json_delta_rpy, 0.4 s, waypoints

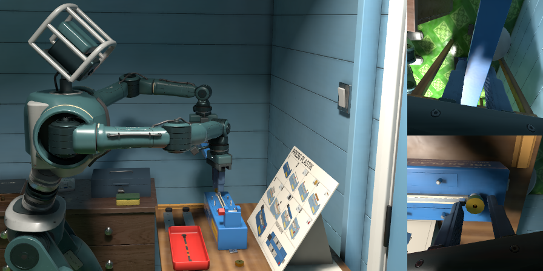R 526 46 902, 0 -1 -100, -25 97 -1, 34. L 519 406 972, 0 -1 -100, 100 -1 0, 25. Base. Camera 230 -1763 1477, 13 97 -21, 99 -13 2

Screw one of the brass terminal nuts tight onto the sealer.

{"right": {"position": {"x": 0.1, "y": 0.0, "z": 0.0}, "rotation": {"roll": 0.2, "pitch": 0.2, "yaw": -20.0}, "grip": 0.00}, "left": {"position": {"x": -0.2, "y": -0.2, "z": 1.2}, "grip": 0.00}, "base": {"forward": -0.2, "left": 0.0, "turn_left": 0.0}}
